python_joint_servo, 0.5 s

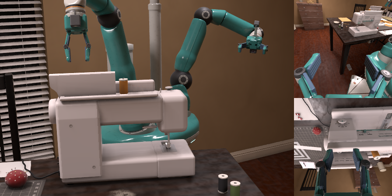R joints 65 -17 74 0 87 -23, 184 -561 368, 24 -22 -94, 70 72 1, 46. L joints 46 2 100 53 101 63, 372 315 302, 33 -91 -24, -93 -36 7, 96. Torso joints 535. Camera 1196 -1438 542, -62 75 -23, 77 63 -3
right.servo_j([1.132, -0.289, 1.288, -0.009, 1.517, -0.406])
right.gripper.move(0.046)
left.servo_j([0.798, 0.041, 1.751, 0.920, 1.770, 1.094])
left.gripper.move(0.096)
torso.move(0.535)

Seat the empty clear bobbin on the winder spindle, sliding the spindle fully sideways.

finish()
